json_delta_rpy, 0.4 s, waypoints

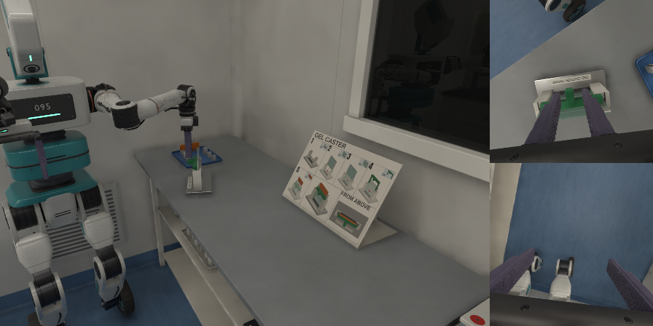R 417 -141 267, 0 0 -100, 0 -100 0, 128. L 266 491 155, -1 -2 -100, -84 55 0, 38. Base. Camera 1503 -195 685, -72 58 -38, 63 78 0

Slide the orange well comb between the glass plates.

{"right": {"position": {"x": 0.0, "y": 0.2, "z": 0.2}}, "left": {"position": {"x": -58.9, "y": 35.3, "z": 25.1}, "rotation": {"roll": 0.7, "pitch": -0.5, "yaw": -26.1}, "grip": 0.21}}
